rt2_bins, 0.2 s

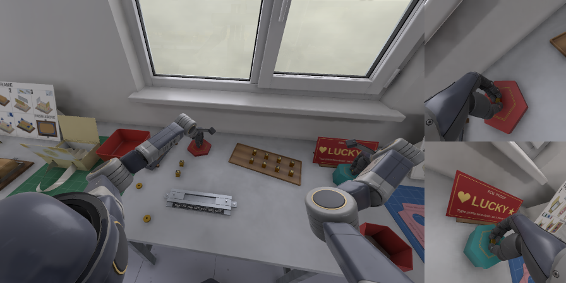R 712 -336 81, 2 -1 -100, 97 -26 2, 6, tips 15 36 124, 24 57 125, 6 57 125, -11 42 58, -22 41 52. L 648 345 29, 0 0 -100, -97 -23 0, 6, tips 16 -35 124, 24 -57 126, 7 -55 125, -10 -42 57, -22 -41 53. Base. Camera 107 36 606, 68 30 -67, 40 -92 0

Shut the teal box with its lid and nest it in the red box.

0 120 126 149 128 129 126 255 128 128 128 128 128 128 128 128 128 128 128 128 128 128 128 129 127 128 128 128 128 255 128 128 128 128 128 128 128 128 128 128 128 128 128 128 128 128 128 128
